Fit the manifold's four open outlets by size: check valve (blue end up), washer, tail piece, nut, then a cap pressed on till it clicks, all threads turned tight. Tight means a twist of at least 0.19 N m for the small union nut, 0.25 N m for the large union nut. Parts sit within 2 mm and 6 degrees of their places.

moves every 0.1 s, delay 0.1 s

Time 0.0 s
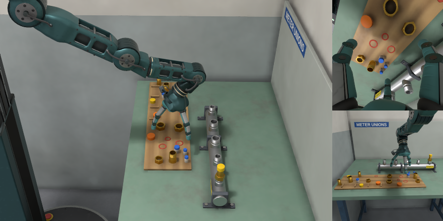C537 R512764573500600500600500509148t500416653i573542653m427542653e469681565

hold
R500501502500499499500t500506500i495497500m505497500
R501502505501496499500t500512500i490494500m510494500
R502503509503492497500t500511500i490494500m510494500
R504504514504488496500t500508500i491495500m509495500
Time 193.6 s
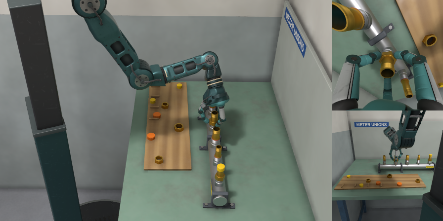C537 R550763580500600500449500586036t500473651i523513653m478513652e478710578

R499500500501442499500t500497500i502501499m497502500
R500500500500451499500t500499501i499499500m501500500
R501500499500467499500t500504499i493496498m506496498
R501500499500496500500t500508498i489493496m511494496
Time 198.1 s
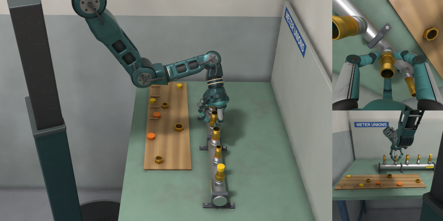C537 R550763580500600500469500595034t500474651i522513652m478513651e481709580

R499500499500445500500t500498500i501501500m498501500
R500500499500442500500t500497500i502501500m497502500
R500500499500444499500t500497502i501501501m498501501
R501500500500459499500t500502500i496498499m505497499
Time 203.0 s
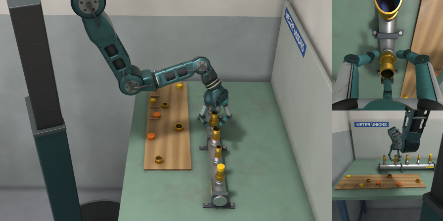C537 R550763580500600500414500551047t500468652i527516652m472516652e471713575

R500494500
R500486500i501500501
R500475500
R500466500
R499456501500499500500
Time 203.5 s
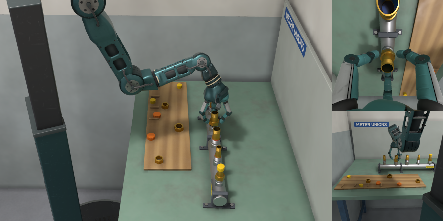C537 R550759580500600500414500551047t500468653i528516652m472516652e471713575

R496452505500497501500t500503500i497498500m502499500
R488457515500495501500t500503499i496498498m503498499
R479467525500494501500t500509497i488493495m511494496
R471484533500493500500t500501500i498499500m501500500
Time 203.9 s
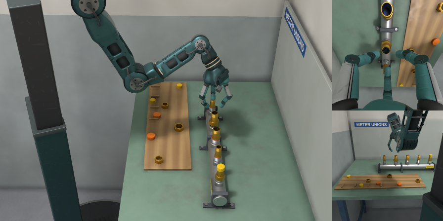C537 R548739582500600500412500547043t500470652i526515652m474515652e475712577

R467500538500492500500t500506498i493496498m507496498
R465512539500491501500t500497501i505503502m496502502
R467518538500491501500m497502502
R469523536500491501500t500496502i505503502
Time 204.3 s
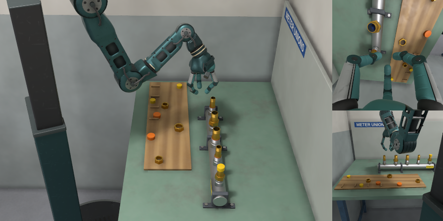C537 R535737597500600500407500537031t500475651i520512650m479512650e467714581

R470526535501491500500
R470528534501491500500
R470529534501491500500
R471530533501491500500
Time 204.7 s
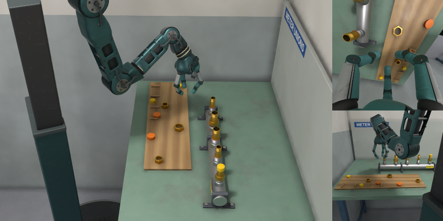C537 R522747611500600500403500525040t500471653i525514652m475514653e456717580

R472532532500491501500
R473532531500492501500
R475533530501493500500
R479531525501495500500
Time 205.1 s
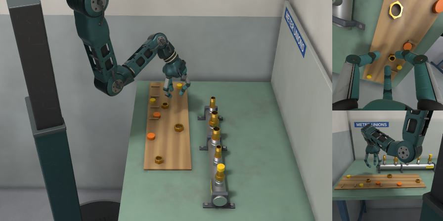C537 R510760625500600499401500512040t500471653i525514652m475514653e450718579

R483528519501496500500
R488522513
R493517508
R497511504
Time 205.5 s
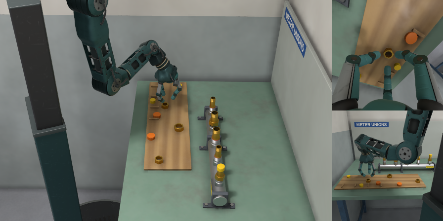C537 R503771633500600500400500506040t500471653i525514652m475514653e448718580

R500507501
R500503500
hold
hold
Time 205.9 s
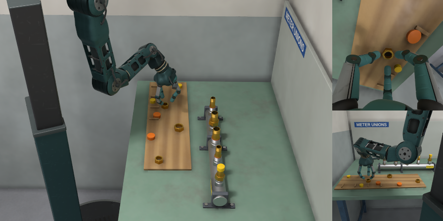C537 R502776634500600500400500507040t500471653i525514652m475514653e448718580

hold
hold
R500502500500501500500
R500505500500502500500
R500508500500504500500
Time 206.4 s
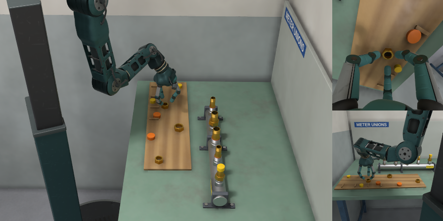C537 R502776634500600500400500507040t500471653i525514652m475514653e448718580

R500509500500505500500
R500511499500504500500
R500511500500502500500
R500509500
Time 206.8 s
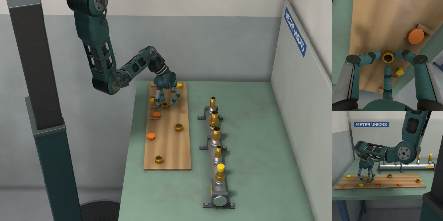C537 R502780634500600500401500513040t500471653i525514652m475514653e449718581

R500506500
hold
hold
R500501499
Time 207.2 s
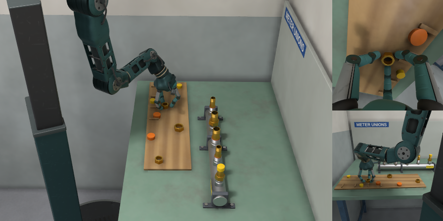C537 R502783634500600500401500513040t500471653i525514652m475514653e449717581

Rt500505500i496498500m504497500
hold
Rt500505500i496498500m505497500
Rt500505500i496498500m505497500
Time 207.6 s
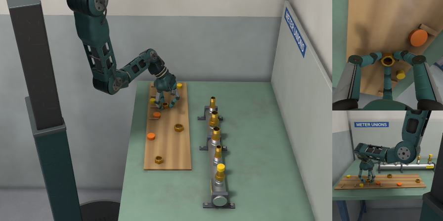C537 R502783634500600500401500513033t500476653i522513652m479512653e449718581

Rt500505500i496498500m505497500
Rt500505500i496498500m505497500
R499500500t500506497i493496497m507496496
Rt500515492i481489489m519489488
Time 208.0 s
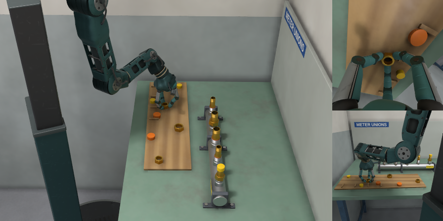C537 R502783634500600500401500513027t500479653i520511653m482511654e449718581

Rt500523486i471483480m529483479
Rt500525486i470483479m530483478
Rt500524487m530483479
hold
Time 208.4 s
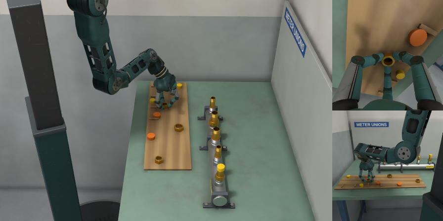C537 R501783634500600500401500513023t500481652i518511652m483510652e449718581

hold
R502494499
R505488498
R514482492
R523478486500498500500
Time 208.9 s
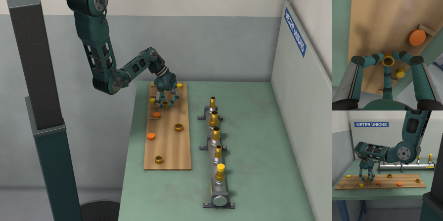C537 R502780634500600500401500513023t500481652i518511652m483510652e449718581

R531472480500497500500
R536467478500496500500
R538464477500495500500
R538463477499494500500
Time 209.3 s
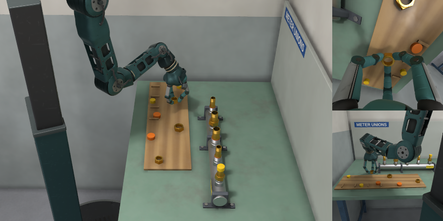C537 R512771628500600500401500510023t500481652i518511652m483510652e452717580

R538463477499495500500
R538464477500495500500
R540466476500495499500
R540470475500495499500
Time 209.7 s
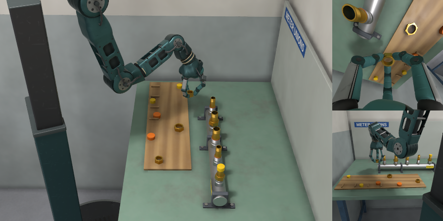C537 R530754617499600500400499502023t500481652i518511652m483510652e460716582

R538477476499496500500
R535486478499497500500
R527497484
R518506489
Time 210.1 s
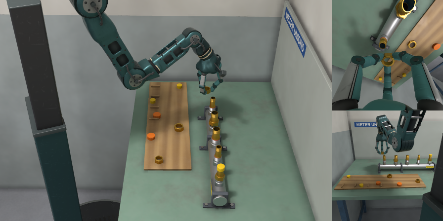C537 R544745608500600500400500496023t500481652i518511652m483510652e472712583

R508508495
R503506498
R500503500
hold
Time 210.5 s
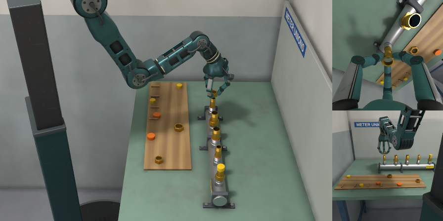C537 R551747604500600500400500496023t500481652i518511652m483510652e475711582

hold
hold
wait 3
R500504500
R500508501
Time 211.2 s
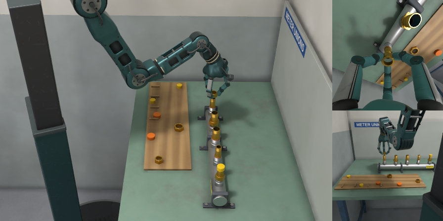C537 R551747605500600500400500496023t500481652i518511652m483510652e475711582

R500511501
R500510500
R499510500
R500508500
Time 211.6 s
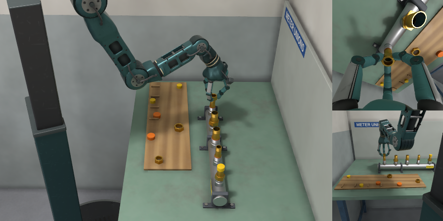C537 R551751605500600500400500496023t500481652i518511652m483510652e474711582

R500506500
R500505500
hold
hold
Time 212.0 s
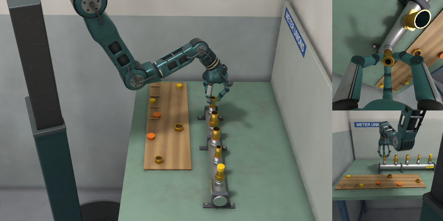C537 R551754605500600500400500496023t500481652i518511652m483510652e473712581

hold
R500504500
R500508500
R500511499t500523487i470483479m530484480
R500512499
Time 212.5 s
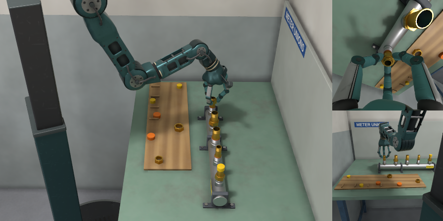C537 R551756605500600500400500496023t500481652i518511652m483510652e473712581

R500511500
R500509500
R500507500
R500505500
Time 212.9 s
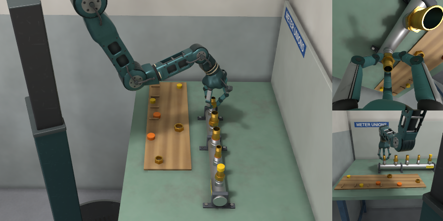C537 R551760605500600500400500496023t500481652i518511652m483510652e472712581

hold
hold
R500501499500496500500t500519490i475486484m525487484
Rt500516492i478488487m522489488
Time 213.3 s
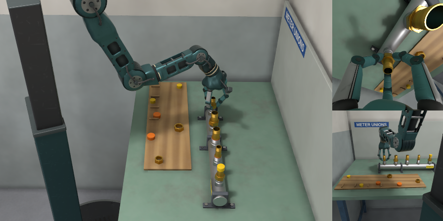C537 R551761605500600500400500496023t500481652i518511652m483510652e472712581

R500501499500512500500t500514494i481490490m519491490
R500501499500532500500t500512495i483491491m517492492
R500502499500543501500t500511495i484492492m516493492
R500502500500545501500i485493493m515493493
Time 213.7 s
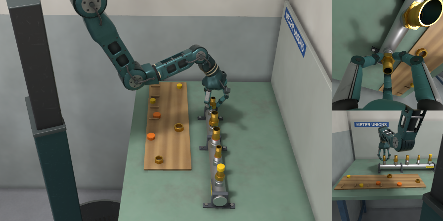C537 R551761605500600500401500512024t500480652i518511652m483510652e473712582

R499502500500545500500t500510495i486493493m514494493
R499501500499542500500t500508497i489495495m511495495
R500501500499526500500t500503499i496498499m504498499
R500501500499507501500t500499500i501500500m499500500
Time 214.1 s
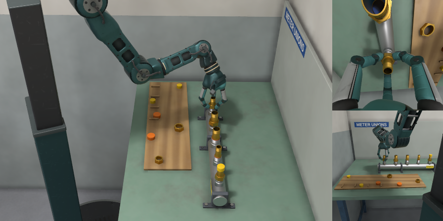C537 R551761605500600501427500568025t500480652i519511652m482510652e478708587

R499501500500490501500t500499500
R499502500500479500500t500498500i501501500m499501500
R500501500500466500500t500498500i502501500m498501500
R500500500500457500500t500495500i505503500m495503500
